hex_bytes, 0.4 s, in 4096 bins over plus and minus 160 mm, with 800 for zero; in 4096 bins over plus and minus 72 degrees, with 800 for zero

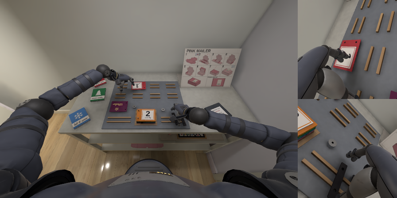R 172 564 301, -1 100 1, -18 -1 98, 96, tips 15 -9 124, 24 102 125, 6 102 125, -10 40 66, -22 39 60. L -160 525 514, 1 100 1, -70 1 -71, 96, tips 15 9 124, 24 -103 125, 6 -102 125, -10 -40 66, -21 -39 59. Base. Head 0 52. Camera 615, 0 79 61, 100 0 0

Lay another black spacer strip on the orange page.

7FE7F0828800800800023800800800800800800800800800800800800800800800800800800800800800017800800800800800800800800800800800800800800800800800800800800
